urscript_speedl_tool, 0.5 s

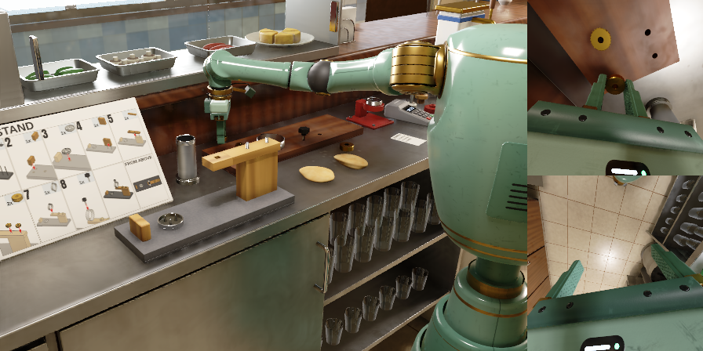R 955 374 1331, 0 100 0, -92 0 39, 110. L -118 582 1468, 0 100 1, -3 1 -100, 29. Base. Camera 1557, 0 43 90, 100 -1 0

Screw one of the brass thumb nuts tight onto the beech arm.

speedl(in_tool([0.000, 0.000, 0.000, 0.00, 0.00, 0.00]), a=5) # right
rq_move(0) # right
speedl(in_tool([0.000, 0.001, -0.023, 0.00, 0.00, 0.00]), a=5) # left
rq_move(218) # left
set_base([0.000, 0.000, 0.000])
